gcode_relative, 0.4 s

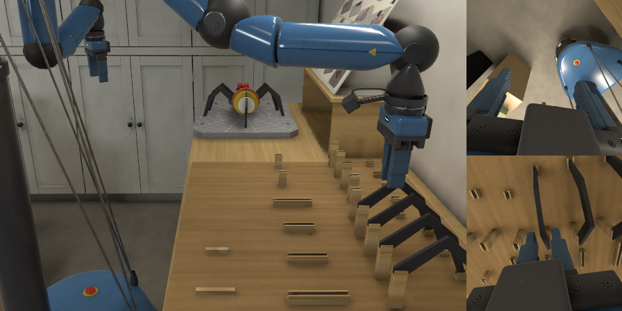R 449 -680 130, 0 0 -100, -54 -84 0, 22. L 270 420 126, 0 1 -100, 0 -100 -1, 94. Base. Camera -185 -1131 470, 51 77 -38, 84 -55 1

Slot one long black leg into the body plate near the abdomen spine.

T1 G91 G1 X-0.1 Y0.0 Z-8.8
